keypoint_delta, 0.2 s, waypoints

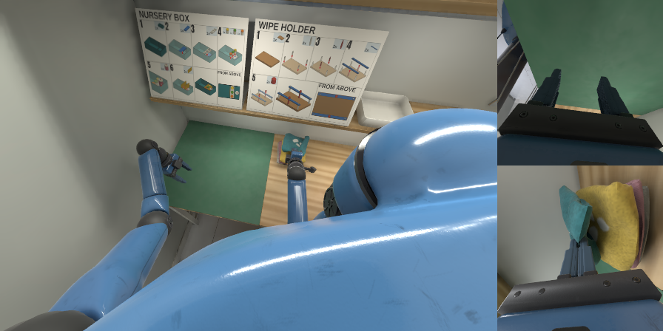R 245 737 507, 18 45 88, -9 90 -44, 4. L -315 747 369, 40 91 -8, 20 0 98, 62. Base. Camera 856, 0 87 49, 100 0 0

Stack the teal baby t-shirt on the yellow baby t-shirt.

R499502499500504497501496501 L501499501499502498499501498 B500500500
